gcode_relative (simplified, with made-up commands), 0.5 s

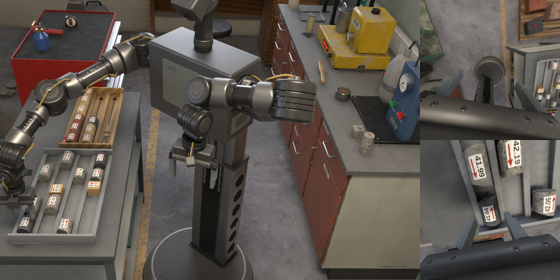R 650 -303 910, -1 0 -100, -65 76 1, 59. L 385 247 1242, 0 0 -100, 34 -94 0, 110. Base. Camera 1143 855 2128, -64 -47 -61, -62 78 5

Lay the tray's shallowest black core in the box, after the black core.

T1 G91 G1 X0.2 Y-1.2 Z-22.9 A-0.5 B-0.5 C-0.5 S59.2
